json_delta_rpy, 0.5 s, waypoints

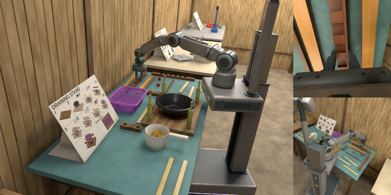R 625 -394 17, 0 0 -100, 96 -29 0, 29. Base. Camera 552 1534 771, 0 -90 -43, -100 -2 4

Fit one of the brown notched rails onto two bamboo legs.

{"arm": {"position": {"x": -10.4, "y": 19.8, "z": 40.0}, "grip": 0.00}}
